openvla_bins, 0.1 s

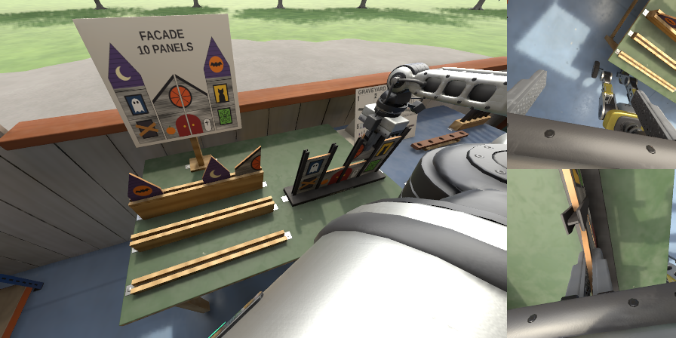R 372 -76 560, 0 68 73, 31 69 -65, 5. L -481 -14 0, 0 68 73, 80 -44 41, 110. Base. Head -37 47. Camera 550, 0 -68 -73

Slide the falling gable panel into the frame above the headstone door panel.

128 131 131 128 128 128 0 128 128 128 128 128 128 255 128 128 128 128 128
